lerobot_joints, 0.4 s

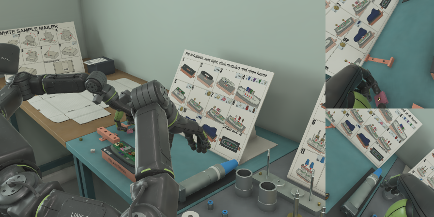R joints 109 72 -73 121 -90 88 -139, 410 -274 153, 0 1 -100, 98 18 1, 96, tips 15 -12 123, 21 106 124, 4 106 125, -13 107 122, -28 104 102. L joints 95 53 -90 103 85 -58 16, 524 171 15, 1 0 -100, -80 60 0, 8, tips 18 -30 107, 18 -62 108, 6 -43 67, -9 -40 60, -21 -40 54. Torso joints 230. Base. Camera -93 -928 641, 53 75 -40, 80 -59 -6
{"right_j1.pos": 108.6, "right_j2.pos": 71.8, "right_j3.pos": -72.5, "right_j4.pos": 121.4, "right_j5.pos": -90.5, "right_j6.pos": 88.1, "right_j7.pos": -139.3, "right_grip.pos": 100, "right_thumb_x.pos": 15.0, "right_thumb_y.pos": -12.1, "right_thumb_z.pos": 123.1, "right_index_x.pos": 21.1, "right_index_y.pos": 105.7, "right_index_z.pos": 124.2, "right_middle_x.pos": 3.9, "right_middle_y.pos": 106.3, "right_middle_z.pos": 125.3, "right_ring_x.pos": -12.5, "right_ring_y.pos": 106.7, "right_ring_z.pos": 121.6, "right_little_x.pos": -28.2, "right_little_y.pos": 104.4, "right_little_z.pos": 102.2, "left_j1.pos": 95.5, "left_j2.pos": 52.7, "left_j3.pos": -89.6, "left_j4.pos": 103.1, "left_j5.pos": 84.6, "left_j6.pos": -57.7, "left_j7.pos": 15.9, "left_grip.pos": 9, "left_thumb_x.pos": 17.9, "left_thumb_y.pos": -29.6, "left_thumb_z.pos": 107.0, "left_index_x.pos": 18.2, "left_index_y.pos": -62.1, "left_index_z.pos": 108.1, "left_middle_x.pos": 6.2, "left_middle_y.pos": -43.5, "left_middle_z.pos": 66.9, "left_ring_x.pos": -9.4, "left_ring_y.pos": -40.0, "left_ring_z.pos": 59.6, "left_little_x.pos": -20.9, "left_little_y.pos": -39.5, "left_little_z.pos": 54.3, "t1.pos": 230.3, "forward.pos": 0.0, "left.pos": 0.0, "turn_left.pos": 0.0}

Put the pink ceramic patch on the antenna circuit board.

{"right_j1.pos": 108.6, "right_j2.pos": 71.8, "right_j3.pos": -72.5, "right_j4.pos": 121.4, "right_j5.pos": -90.5, "right_j6.pos": 88.1, "right_j7.pos": -139.3, "right_grip.pos": 100, "right_thumb_x.pos": 14.9, "right_thumb_y.pos": -12.0, "right_thumb_z.pos": 123.1, "right_index_x.pos": 21.1, "right_index_y.pos": 105.6, "right_index_z.pos": 124.3, "right_middle_x.pos": 3.9, "right_middle_y.pos": 106.3, "right_middle_z.pos": 125.3, "right_ring_x.pos": -12.6, "right_ring_y.pos": 106.7, "right_ring_z.pos": 121.6, "right_little_x.pos": -28.2, "right_little_y.pos": 104.3, "right_little_z.pos": 102.2, "left_j1.pos": 96.1, "left_j2.pos": 52.2, "left_j3.pos": -89.7, "left_j4.pos": 104.5, "left_j5.pos": 83.2, "left_j6.pos": -58.5, "left_j7.pos": 19.2, "left_grip.pos": 0, "left_thumb_x.pos": 17.8, "left_thumb_y.pos": -34.4, "left_thumb_z.pos": 104.5, "left_index_x.pos": 19.3, "left_index_y.pos": -55.1, "left_index_z.pos": 105.0, "left_middle_x.pos": 6.3, "left_middle_y.pos": -43.5, "left_middle_z.pos": 63.3, "left_ring_x.pos": -10.4, "left_ring_y.pos": -40.9, "left_ring_z.pos": 57.1, "left_little_x.pos": -20.9, "left_little_y.pos": -40.5, "left_little_z.pos": 51.9, "t1.pos": 230.3, "forward.pos": 0.1, "left.pos": 0.0, "turn_left.pos": 0.0}
